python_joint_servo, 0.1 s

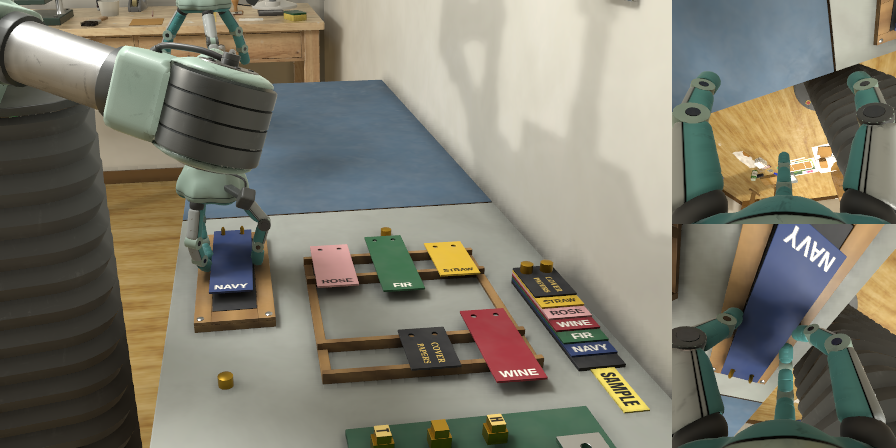R joints 75 44 -96 131 -138 102 68, 342 -173 855, -5 0 -100, -98 20 5, 45, tips 0 -58 146, 14 10 147, -13 10 147. L joints 106 43 -93 122 -112 110 -46, 403 176 1051, 0 0 -100, 0 -100 0, 142, tips 0 82 147, 71 -41 147, -71 -41 147. Torso joints 381. Base. Camera 228 -1071 1295, 28 87 -40, 95 -31 -1
right.servo_j([1.313, 0.762, -1.684, 2.282, -2.412, 1.786, 1.192])
right.gripper.move(0.045)
right.move_thumb(0.000, -0.058, 0.146)
right.move_index(0.014, 0.010, 0.147)
right.move_middle(-0.013, 0.010, 0.147)
left.servo_j([1.845, 0.748, -1.625, 2.136, -1.952, 1.918, -0.806])
left.gripper.move(0.142)
left.move_thumb(0.000, 0.082, 0.147)
left.move_index(0.071, -0.041, 0.147)
left.move_middle(-0.071, -0.041, 0.147)
torso.move(0.381)
base.move(0.000, 0.000, 0.000)

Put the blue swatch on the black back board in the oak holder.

right.servo_j([1.304, 0.761, -1.685, 2.278, -2.421, 1.783, 1.203])
right.gripper.move(0.030)
right.move_thumb(0.000, -0.050, 0.147)
right.move_index(0.014, 0.008, 0.146)
right.move_middle(-0.011, 0.006, 0.146)
